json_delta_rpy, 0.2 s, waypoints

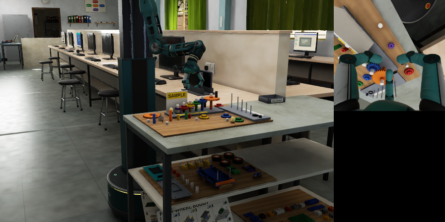R 379 144 905, 1 0 -100, -39 92 -1, 37, tips 0 -27 137, 23 13 136, -23 13 136. Base. Camera 2048 -802 1241, -88 42 -24, 43 90 0

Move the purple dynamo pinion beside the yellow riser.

{"arm": {"position": {"x": -3.5, "y": 5.1, "z": -3.1}, "rotation": {"roll": 0.3, "pitch": 0.4, "yaw": -0.3}, "thumb": {"thumb_x": 0.0, "thumb_y": 0.1, "thumb_z": 0.0}, "index": {"index_x": 0.4, "index_y": -0.5, "index_z": -0.1}, "middle": {"middle_x": 0.0, "middle_y": 0.3, "middle_z": -0.1}}}
